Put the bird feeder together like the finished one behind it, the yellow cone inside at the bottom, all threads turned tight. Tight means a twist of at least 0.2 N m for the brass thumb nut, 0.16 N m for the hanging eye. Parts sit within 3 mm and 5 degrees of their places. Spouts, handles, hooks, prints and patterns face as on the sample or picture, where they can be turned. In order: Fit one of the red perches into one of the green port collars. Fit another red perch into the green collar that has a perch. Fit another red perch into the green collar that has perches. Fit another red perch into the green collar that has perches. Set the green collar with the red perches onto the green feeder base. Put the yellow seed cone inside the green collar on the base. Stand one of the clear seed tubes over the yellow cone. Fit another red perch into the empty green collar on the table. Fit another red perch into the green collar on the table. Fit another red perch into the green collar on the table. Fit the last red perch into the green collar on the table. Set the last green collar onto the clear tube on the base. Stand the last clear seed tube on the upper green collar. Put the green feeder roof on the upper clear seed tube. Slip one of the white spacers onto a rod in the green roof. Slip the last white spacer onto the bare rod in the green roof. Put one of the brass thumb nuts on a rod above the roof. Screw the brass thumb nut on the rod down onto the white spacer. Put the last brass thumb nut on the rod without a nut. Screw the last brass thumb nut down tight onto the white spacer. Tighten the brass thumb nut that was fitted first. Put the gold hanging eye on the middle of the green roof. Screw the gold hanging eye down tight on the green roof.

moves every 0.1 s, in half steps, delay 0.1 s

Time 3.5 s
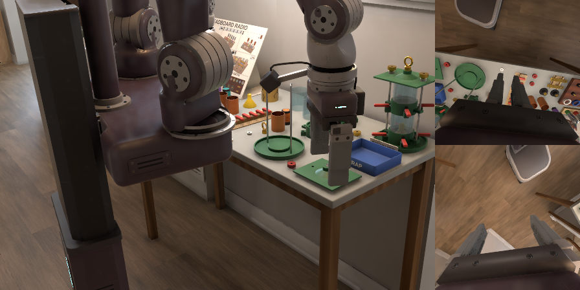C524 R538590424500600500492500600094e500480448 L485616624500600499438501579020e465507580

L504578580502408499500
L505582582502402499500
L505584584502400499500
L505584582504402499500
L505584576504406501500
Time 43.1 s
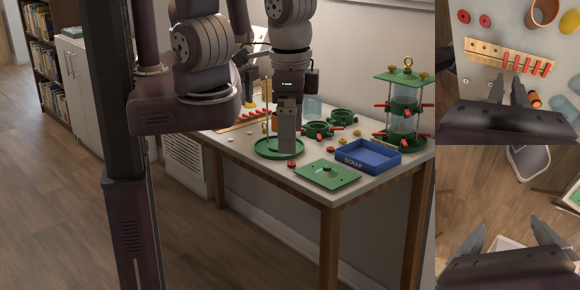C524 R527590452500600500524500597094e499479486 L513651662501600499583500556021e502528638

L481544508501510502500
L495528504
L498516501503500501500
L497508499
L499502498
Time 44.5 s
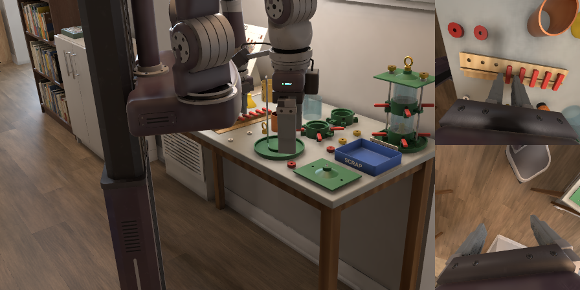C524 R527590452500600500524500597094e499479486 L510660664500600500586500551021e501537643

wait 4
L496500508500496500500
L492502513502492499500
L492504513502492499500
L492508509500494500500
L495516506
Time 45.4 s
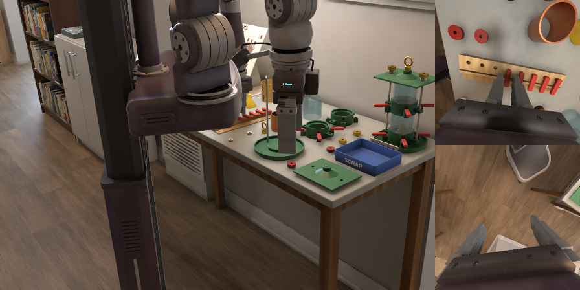C524 R527590452500600500524500597094e499479486 L509661666500600500584500555021e500538644

L499522503
L500516500
L499506498
L500500500
hold
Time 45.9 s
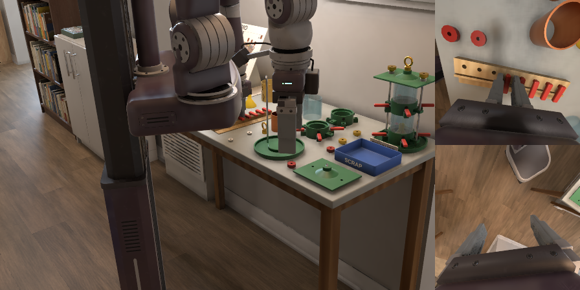C524 R527590452500600500524500597094e499479486 L509665667500600500583500556021e500541646

hold
L499500498500500500479
hold
hold
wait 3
L500492500
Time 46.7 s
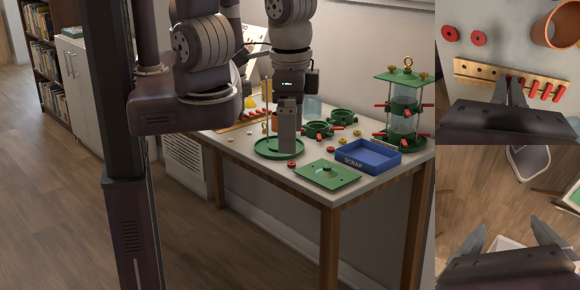C524 R527590452500600500524500597094e499479486 L509665667500600500583500556011e500542646

L500484500
L501464497500498500500
L503444497500492500500
L517424493500470500500
L536416487500444500500
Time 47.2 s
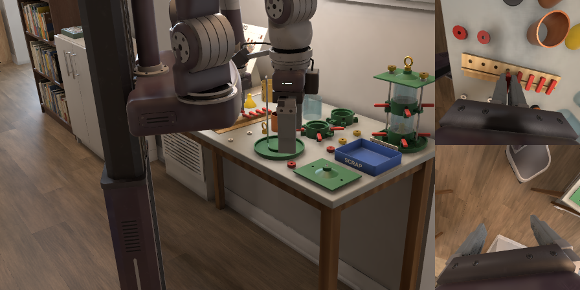C524 R527590452500600500524500597094e499479486 L509656667500600500580500560011e500535644

L561424481500422500500
L580440475497408499500
L596460472497402499500
L604474472499402498500
L608486469499402498500
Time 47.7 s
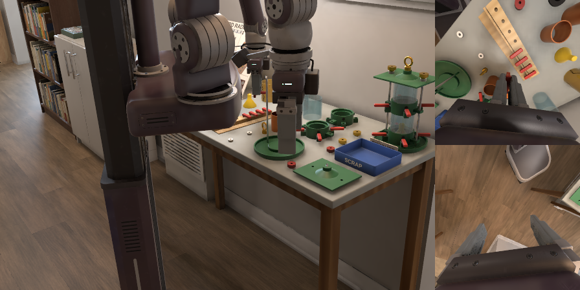C524 R527590452500600500524500597094e499479486 L528640661499600501516499599011e507522634

L609494468499402498500
L609502468499402498500
Re500498500 L609508468499402496500e554534479
L606518469499402496500
L598530472499404498500
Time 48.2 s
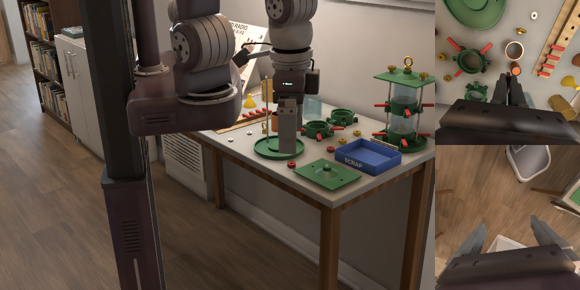C524 R527590452500600500524500597094e499479486 L557640652499600500433499574011e523526628

L583546476501408497500
L564560482501416497500
L540562488501438496500
L521556493501462496500
L508540498499482498500
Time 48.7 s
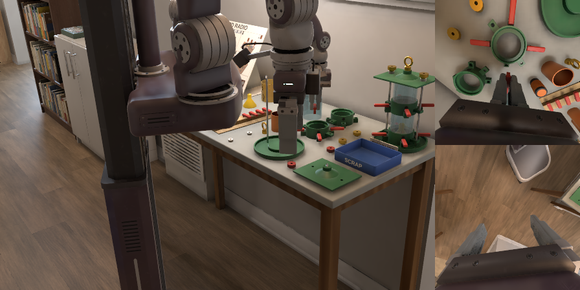C524 R527590452500600500524500597094e499479486 L574654647499600500401499513011e535541626

L501524497
L499514498
hold
L498502501
hold
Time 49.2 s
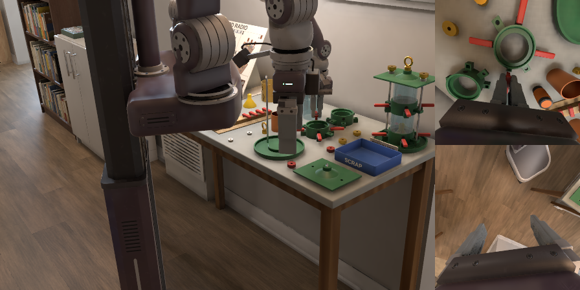C524 R527590452500600500524500597094e499479486 L575659647499600500400499508011e537547626

hold
hold
hold
hold
L497498499
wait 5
L496500495
L495502491501500497500
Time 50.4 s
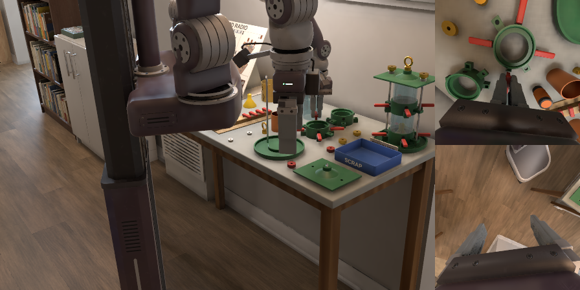C524 R527590452500600500524500597094e499479486 L574660647499600500400499508011e537547626

L495504491
L496506493
L497508497
L497510499
L498510501
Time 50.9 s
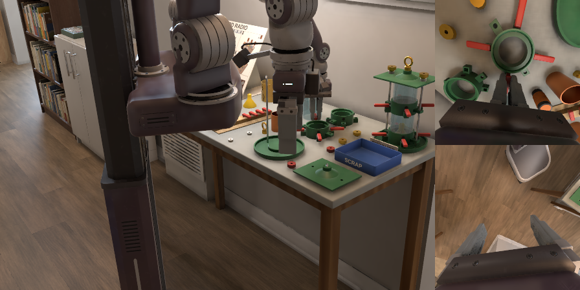C524 R527590452500600500524500597094e499479486 L574661645500600500400500508011e537548625

L500510500
hold
L497502499
hold
hold
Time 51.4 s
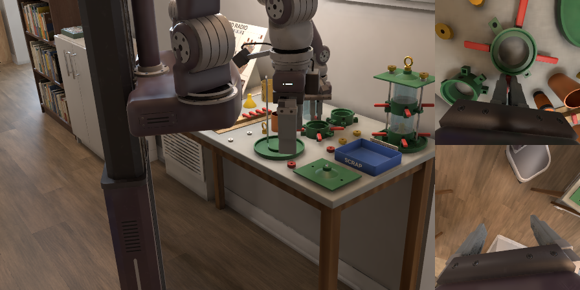C524 R527590452500600500524500597094e499479486 L574663646500600500400500508011e537550626

L497506499
L497514499
L498518501
L498518501
L497518499
L497514499
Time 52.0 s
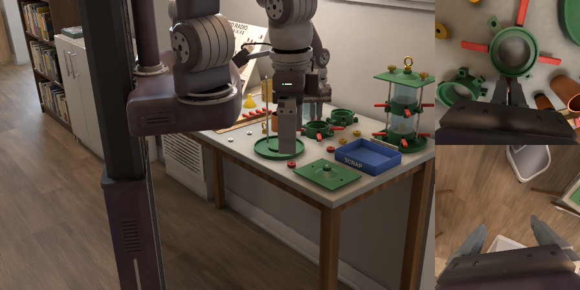C524 R527590451500600500524500597094e499479486 L574666646500600500400500508011e538552626

hold
L497516499
hold
hold
L497508499
L497502499500500500510
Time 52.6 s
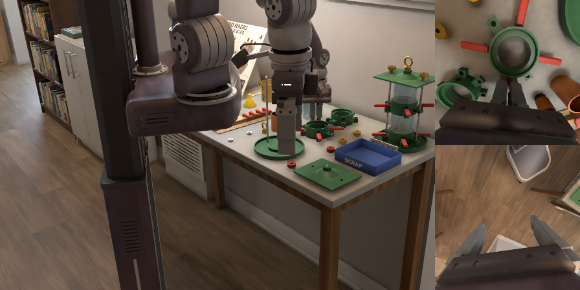C524 R526590451500600500524500597094e499479486 L574666646500600500400500508011e538553626

hold
hold
hold
L498494501
L498492501
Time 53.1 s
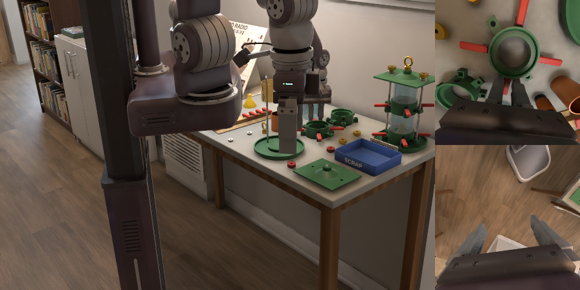C524 R527590452500600500524500597094e499479486 L574666645500600500400500508021e538552626

L498488501
L499476498500496500500
L499464496500490500500
L502460493500474500500
L505460488500456500508
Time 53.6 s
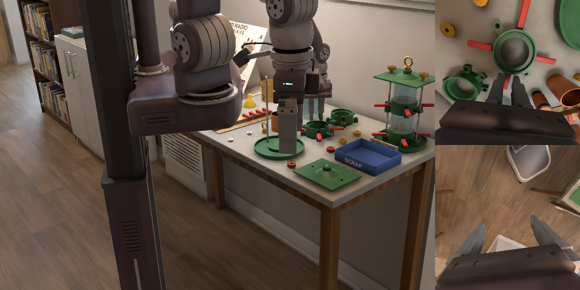C524 R527590452500600500524500597094e499479486 L574660645500600500400500503021e537548625

L509458482498440501500
L512456477498432501500
L514472472500434500500
L516492470500442500500
L511512476500458500500
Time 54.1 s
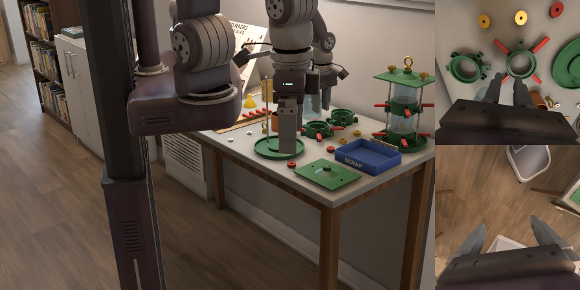C524 R527590452500600500524500597094e499479486 L577652639500600500414500450029e537540621

L506526486500474500500
L502526493500488500500
L499518498
L498510501499500498500
L498506501
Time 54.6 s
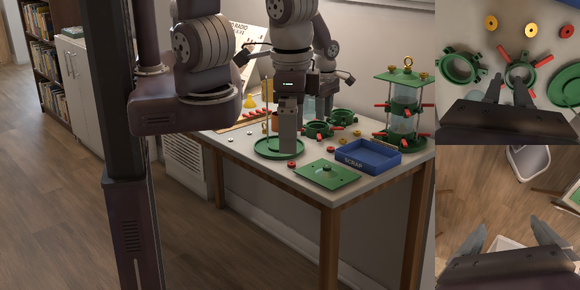C524 R527590452500600500524500597094e499479486 L579657637500600500424500436029e540544620

hold
hold
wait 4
L498502501
L498508501500498500500
L498518501
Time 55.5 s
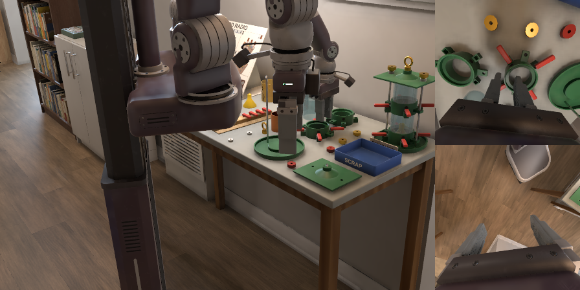C524 R527590452500600500524500597094e499479486 L579658637500600500423500436029e540545620

L498524501500500500500
L498528501
Re500498500 L498528501e498532501
L498520501
L497508499
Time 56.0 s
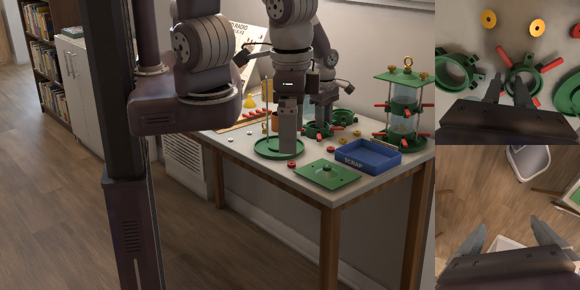C524 R527590452500600500524500597094e499479486 L579665637500600500424500435029e540552620

hold
hold
L498498501
L498498501500500500471
hold
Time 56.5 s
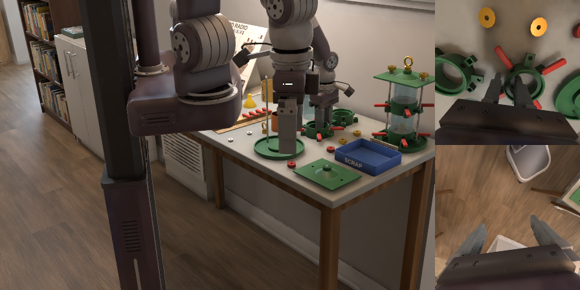C524 R527590452500600500524500597094e499479486 L579666637500600500424500435029e540553620

hold
hold
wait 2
L498494501
L497484499
L496462499
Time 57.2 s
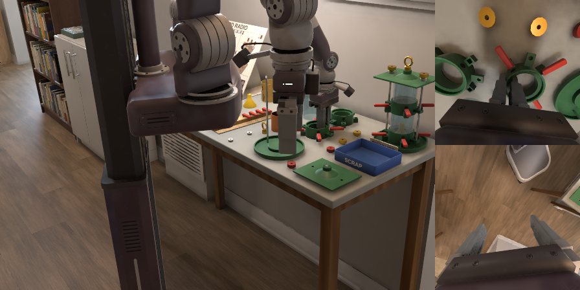C524 R527590452500600500524500597094e499479486 L579666637500600500424500435013e540553620

L491440497500502500500
L476414491500504500500
L460394485499506503500
L448382483499508503500
L443376480499510503500
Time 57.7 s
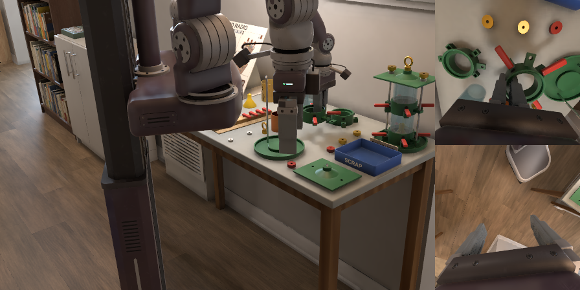C524 R527590452500600500524500597094e499479486 L574648635501600500422501437013e535535618

L443374480499508503500
L443374480499508503500
L441378479499508503500
Re501500502 L435382474e422410464
Re500502500 L427398466e426412464
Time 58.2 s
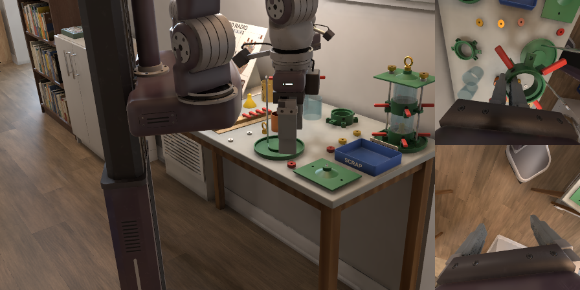C524 R527590452500600500524500597094e499479486 L560616630501600500417501444013e516507610

Re500502500 L423422461499498503500e430422465
Re500502500 L432456463499496503500e447446472
L447484470499496503500
L470504484
L489512493499498503500
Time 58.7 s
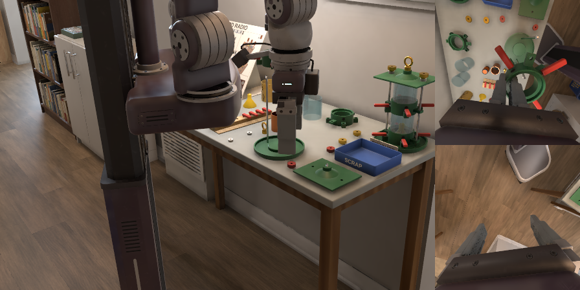C524 R527590451500600500524500597094e499479486 L542599622501600500418501443013e499490602

L497512499
L500508500
hold
hold
L498498501
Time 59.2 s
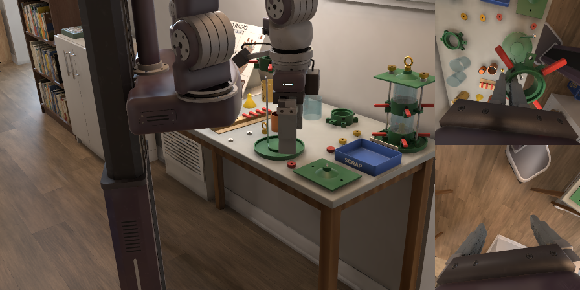C524 R527590452500600500524500597094e499479486 L541602621500600500419500442013e500491602

hold
hold
hold
hold
L500500500
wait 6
L503502491
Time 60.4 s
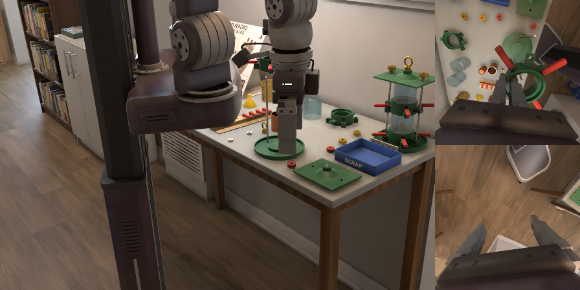C524 R527590452500600500524500597094e499479486 L541602621500600500419500442013e500491602

Re500502500 L508506479e516494497
Re500504500 L510510472e525492499
Re498504501 L512512471e529494497
L511516474e527502500
Re500500500 L510520478500498500500e529504499
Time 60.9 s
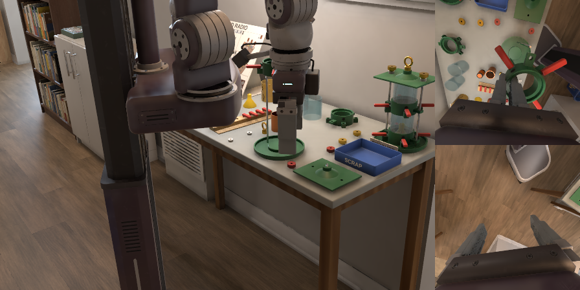C524 R527590452500600500524500597094e499480486 L543604615499600500419500442013e505490602

L505522484e527508500
L503524489
L501522496
L500518500
L498518501
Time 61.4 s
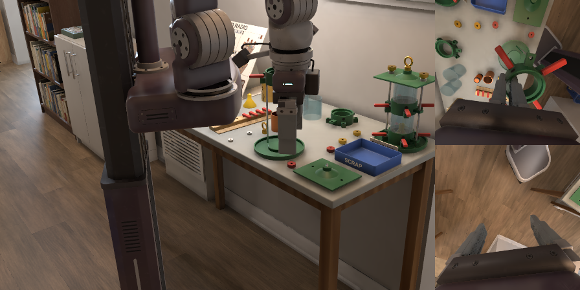C524 R527590451500600500524500597094e499479486 L545610611499600500419500441013e511492602

L498516501
L500510500
hold
hold
hold
L498502501
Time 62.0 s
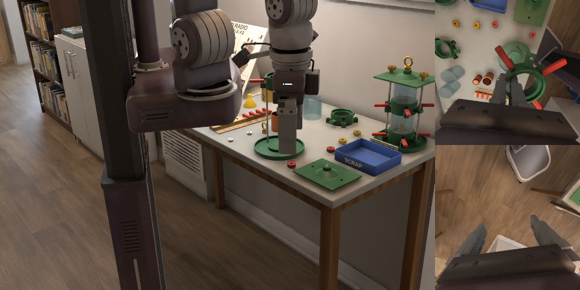C524 R527590451500600500524500597094e499479486 L545614611500600500419500441013e514495603

L498510501
L498528501
L500546500
L500560500
L498568501
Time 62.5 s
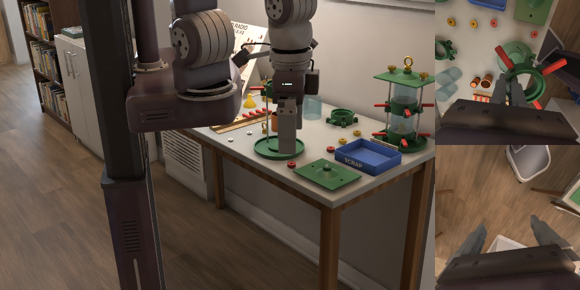C524 R527590451500600500524500597094e499479486 L545622611499600500419499441013e518499604

L498572501
L500572500
L500572500
L498572501
L498572501498500501500
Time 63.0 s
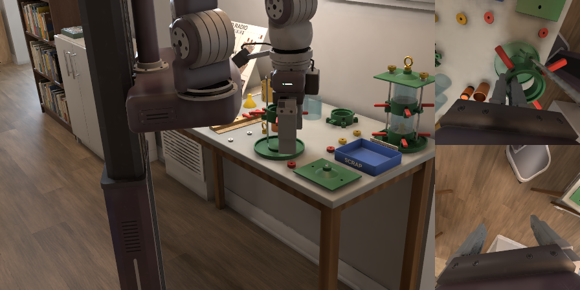C524 R527590451500600500524500597094e499479486 L545641611499600500419499441013e529514607

Re500502500 L498570501e519568509
Re500502500 L500566500e504566501
Re500498500 L499558498e495560497
L497542499e498544501
Re501498497 L498528501e496530501
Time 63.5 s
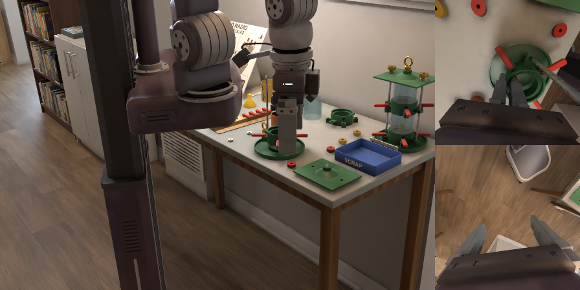C524 R527590452500600500524500597094e499479486 L545659611498600499419498441013e534532609

L498518501
L500512500
L498508501
L498504501
hold
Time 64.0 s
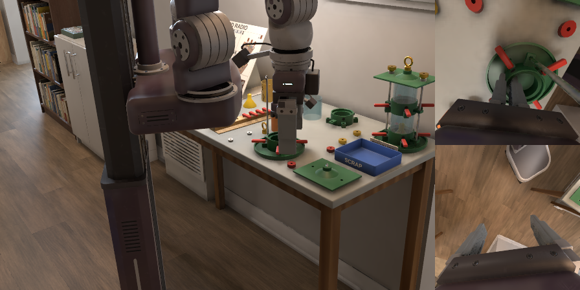C524 R527590451500600500524500597094e499479486 L545663611499600500419499441013e534537609

hold
hold
L500502500500500500517
L500498500
L498494501
L498484501
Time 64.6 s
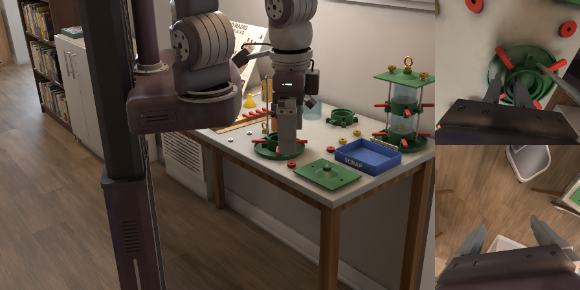C524 R527590452500600500524500597094e499479486 L545664611499600500419499441030e534537609

L498466501
L498446501
L497430499
L497422499
L498418501
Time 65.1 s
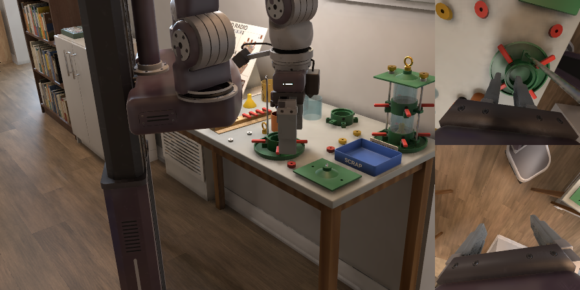C524 R527590452500600500524500597094e499479486 L545653611499600500419499441030e530527608

L498418501
L498420501
L499426503
L500440515500502500500
L502458533500504500500
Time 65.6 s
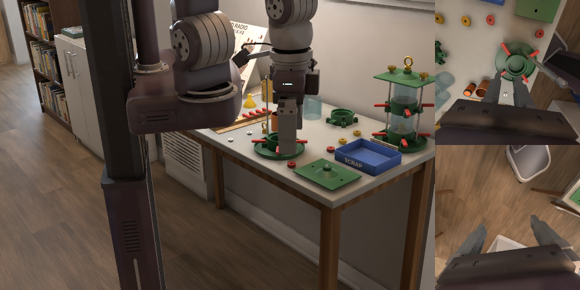C524 R527590451500600500524500597094e499479486 L545632611500600500419500441030e521509605

L501484565499508503500
L498504593501512502505
L483518614501516502500
L472524626502518499500
L461526630502518499500
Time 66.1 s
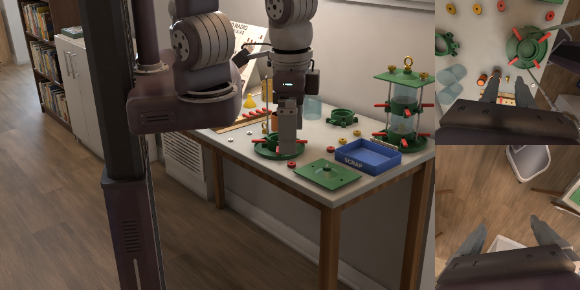C524 R527590451500600500524500597094e499479486 L544629630499600499414499449035e518508615

L456526629502518499500
L458526628502516499500
L458528628503516501500
L458528628504518501500
L459528630504518501500
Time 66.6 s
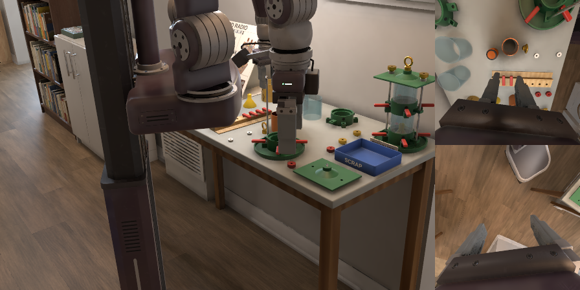C524 R527590452500600500524500597094e499479486 L535636664500600498407499462035e513518637

L461528630502518499500
L460530626502518499500
L462532619504516501500
L464536607504514501500
L474540577503512501500
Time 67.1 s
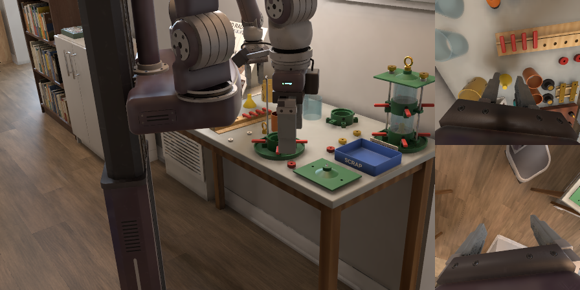C524 R527590452500600500524500597094e499479486 L525644697500600499403500478035e506535656

L484540549502508499500
L494532523
L498524507
L500514500
L499506498
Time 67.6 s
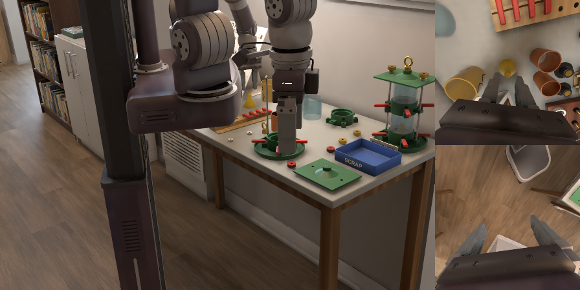C524 R527590452500600500524500597094e499479486 L521653710500600499401500484035e504549662

hold
L499500498
hold
hold
hold
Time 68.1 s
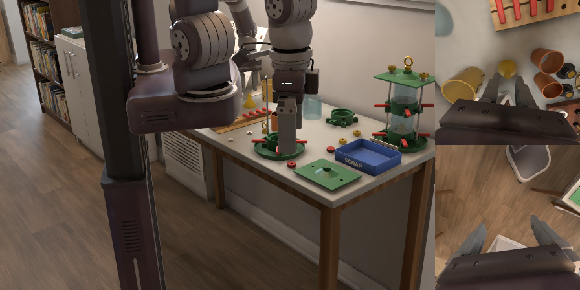C524 R527590452500600500524500597094e499479486 L521655710500600499401500484035e504550662

hold
L501496497
L501496496
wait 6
L499502498503500501500
L499510496
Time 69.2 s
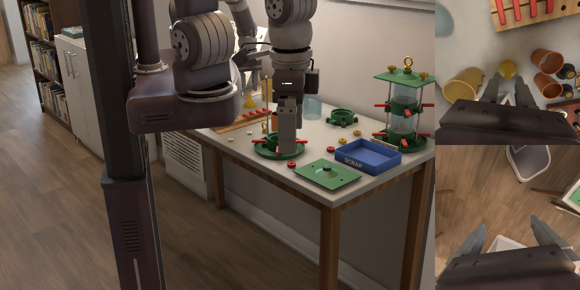C524 R527590452500600500524500597094e499479486 L522655709500600500401500484035e504549662

L499518496
L499522498
L499524498
L500522500
L499516498
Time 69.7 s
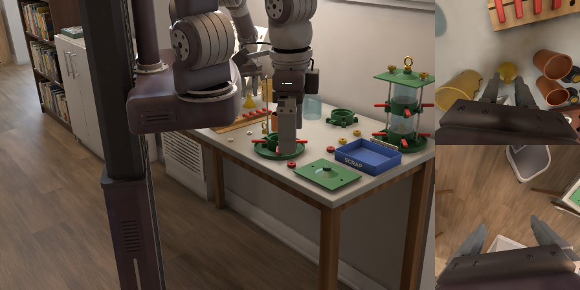C524 R527590452500600500524500597094e499479486 L521660709500600500401500484035e504553662

L499506498
hold
hold
L497498499500500500475
hold
L499498498
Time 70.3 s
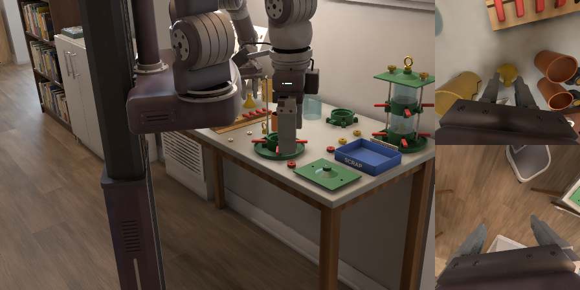C524 R527590452500600500524500597094e499479486 L521662709500600500401500484026e504556662

hold
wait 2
L499492498
L499482498
L501462496
L502440485
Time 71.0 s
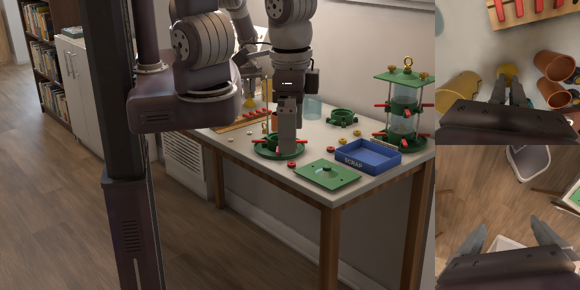C524 R527590452500600500524500597094e499479486 L521661709500600500401500484015e504554662

L509416462500504500500
L518404436500508500500e509400453
Re501498497 L528410408498510501500e513398440
L531428385498510501500
L534450372498512501500
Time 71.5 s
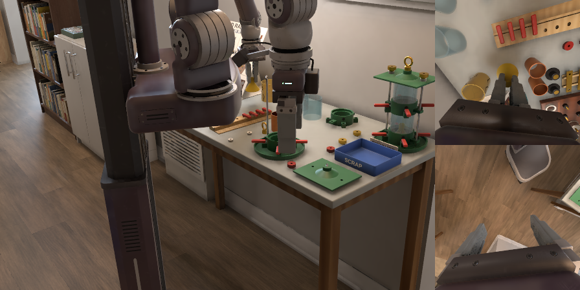C524 R527590452500600500524500597094e500479486 L525640697500600502401500488015e506531653

L537464369496512501500
L537474365496512499500
L537478363497512499500
L537482363497512499500
L537482363496512499500
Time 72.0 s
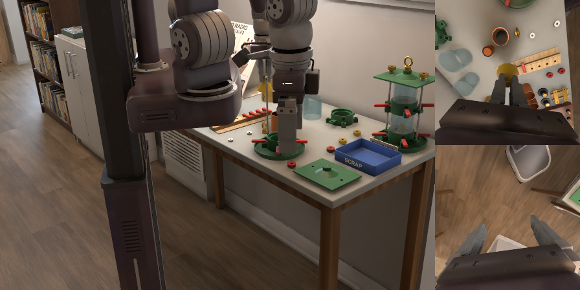C524 R527590452500600500524500597094e499479486 L534631663500600502400500499015e511514633

L537484363496512499500
L535486363497512499500
L529486365497510499500
L520486368497510499500
L498488385496510499500e492486435
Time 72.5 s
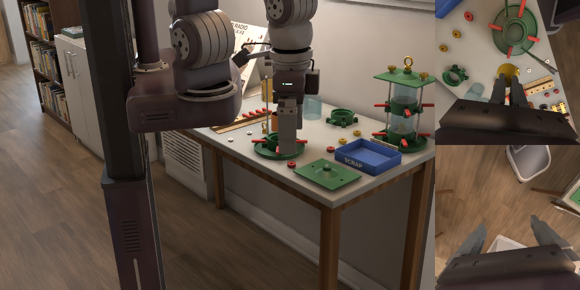C524 R527590452500600500524500597094e499479486 L543627627500600502400500509015e516506612

L478494408496510501500e485488452
L472512444e498500473
L477532472498504501500e514516491
L488554489e535536506
Re498500501 L497564497e540550508
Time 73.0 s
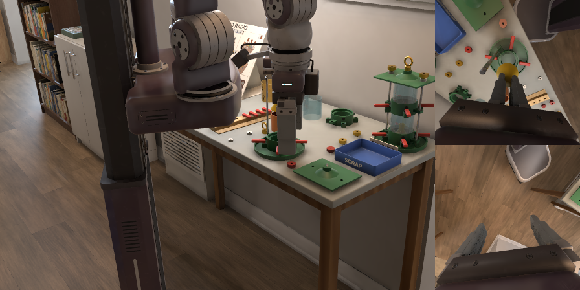C524 R527590451500600500524500597094e499479486 L539629607500600501401500516015e516505601

L500566500499500498500
L500560500
L498546501
Re500498500 L498532501e507530502
L500518500e503520501
